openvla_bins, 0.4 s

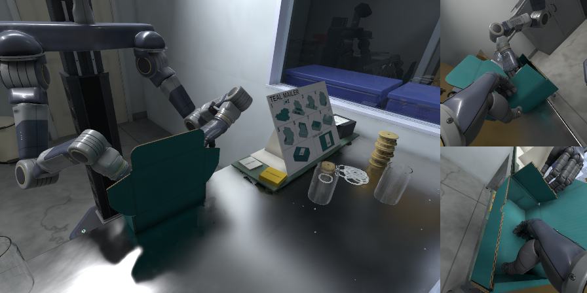R -221 173 714, 3 94 35, 93 -15 33, 75, tips 13 3 124, 20 93 125, 4 92 125, -13 93 121, -27 91 108. L -63 45 764, -13 97 22, 78 -3 62, 34, tips 15 -23 124, 21 -73 125, 4 -72 124, -12 -76 122, -28 -78 109. Base. Camera 1275, 5 -87 -49

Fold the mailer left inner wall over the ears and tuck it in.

128 128 128 128 128 128 198 128 128 128 128 128 128 128 128 128 128 128 128 128 128 128 111 146 121 123 122 144 113 128 128 128 128 128 128 127 127 128 128 128 128 128 128 128 128 128 128
